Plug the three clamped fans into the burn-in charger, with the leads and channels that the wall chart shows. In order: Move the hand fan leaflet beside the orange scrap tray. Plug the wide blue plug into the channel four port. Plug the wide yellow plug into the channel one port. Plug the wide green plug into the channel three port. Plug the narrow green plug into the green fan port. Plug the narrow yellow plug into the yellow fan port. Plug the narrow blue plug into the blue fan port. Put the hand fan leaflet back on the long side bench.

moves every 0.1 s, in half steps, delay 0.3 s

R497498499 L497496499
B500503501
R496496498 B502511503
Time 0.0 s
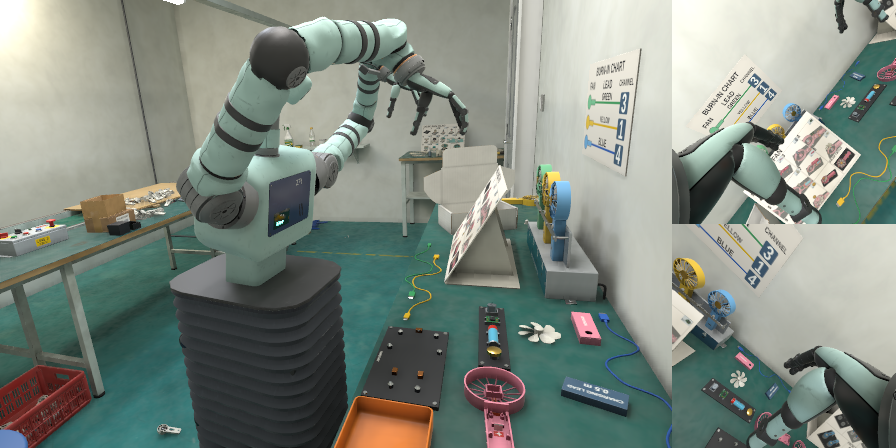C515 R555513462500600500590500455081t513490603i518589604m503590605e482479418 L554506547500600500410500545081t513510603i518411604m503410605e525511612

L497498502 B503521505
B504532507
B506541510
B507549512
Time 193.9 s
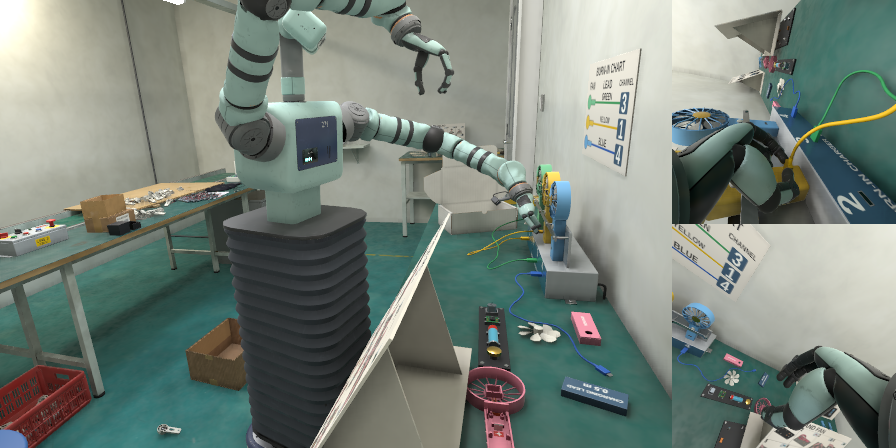C515 R555493474499600500574500433035t512515604i518563606m504563605e476449446 L644596530546586478535505594002t513472591i516452593m506462553e585530607

hold
hold
hold
hold
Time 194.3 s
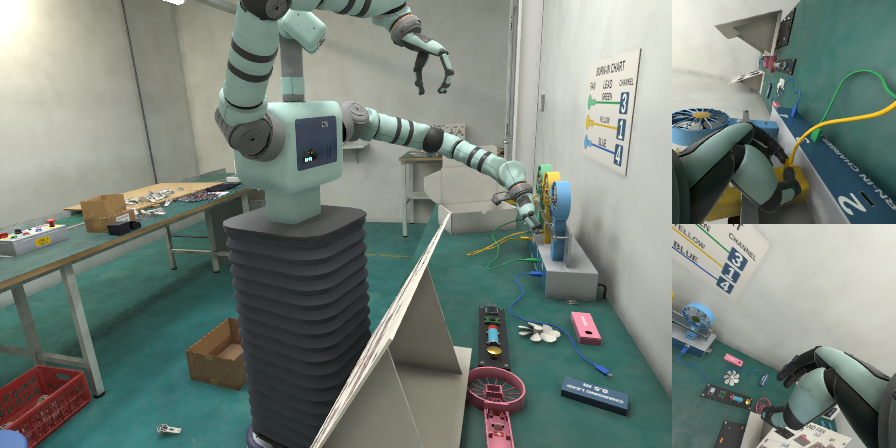C515 R555493474499600500574500433035t512515604i518563606m504563605e476449446 L644595530546586478535505594002t515472591i516452593m506462553e585530607

hold
Lt502489494i502512492
Lt500498499i500502499
Lt500501500i500499500
Lt500502500i500498500
Lt500503500i500498500
Lt501503500i500498500
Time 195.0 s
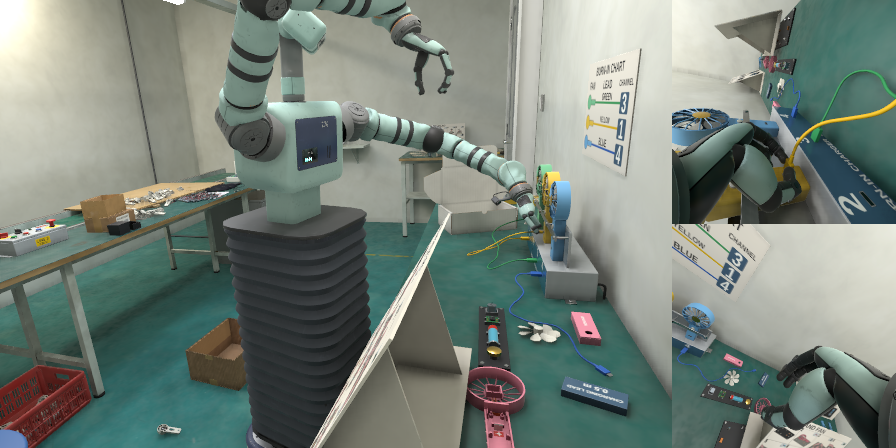C515 R555493474499600500574500433035t512515604i518563606m504563605e476449446 L644595530546586478535505594003t515472591i516451593m506462553e585530607

L496496498t500505500i499494499m500501503
Lt500502500m500500505
Lt499501500i499497499m500500506
L497496499m500500505
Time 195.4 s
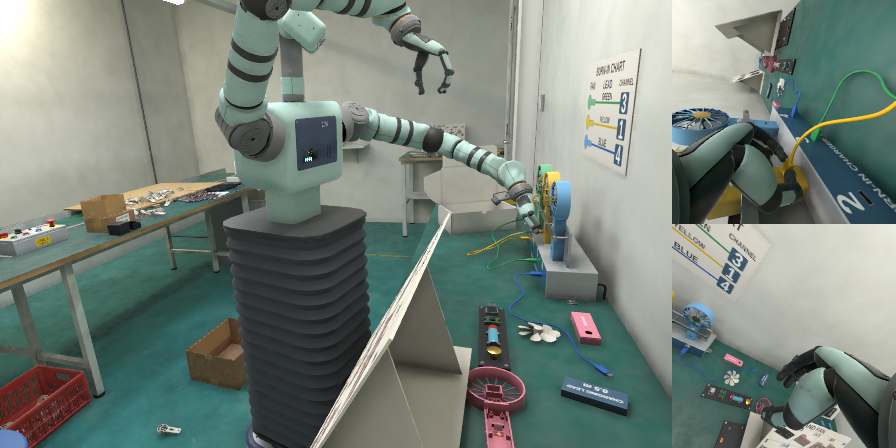C515 R555493474499600500574500433035t512515604i518563606m504563605e476449446 L644595531546586478535505594007t515475590i516448593m506462553e585530607

Lm500500504
Lm500501504
hold
L496496501
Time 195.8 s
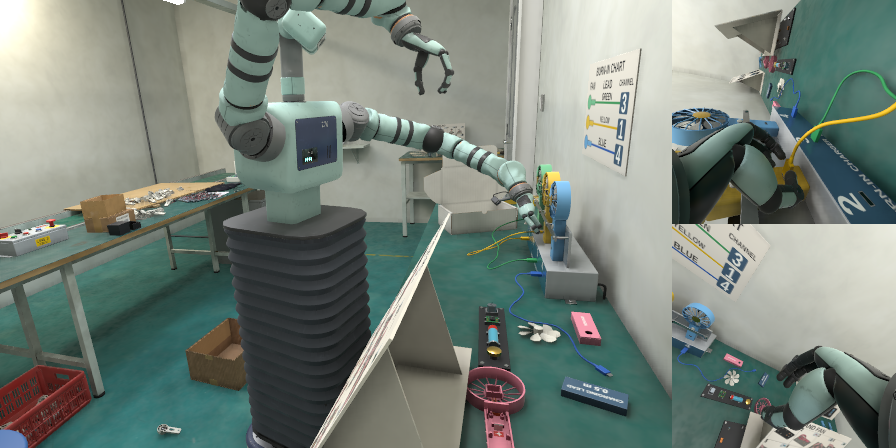C515 R555493474499600500574500433035t512515604i518563606m504563605e476449446 L644595530546586478535505594010t515477590i514444592m506463561e585530607

L493496500
L496496501
L499496498
hold
L497496499
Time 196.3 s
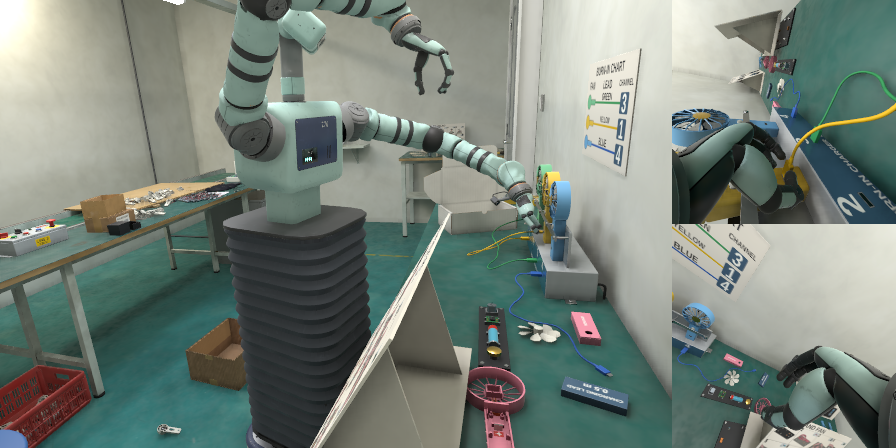C515 R555493474499600500574500433035t512515604i518563606m504563605e476449446 L644595531546586478535505594010t515477591i514444592m506464562e585530608

hold
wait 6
L499496498503500493500
L501498497505500487500
L503498498503502483500
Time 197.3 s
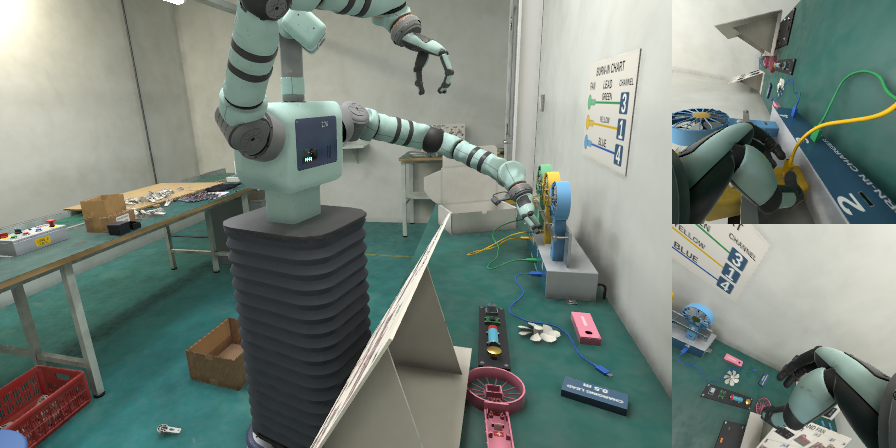C515 R555493474499600500574500433035t512515604i518563606m504563605e476449446 L644595530546586478535505594010t515477591i514444592m506464562e585530607

L505496497498502482500
L503496498497500488500
hold
hold
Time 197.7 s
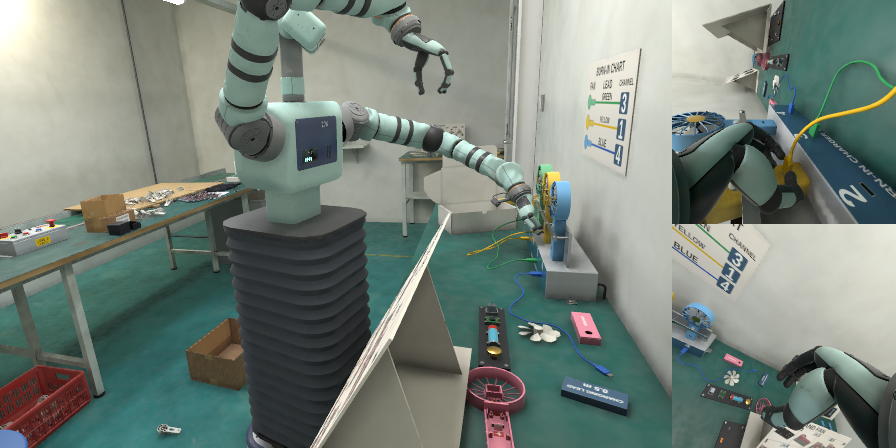C515 R555493474499600500574500433035t512515604i518563606m504563605e476449446 L645596530554582479536500593010t515477591i514444592m506464562e585529608

hold
Lt500495500i501505500
hold
Li500505500
Li500506500
Lt500503500i500505500
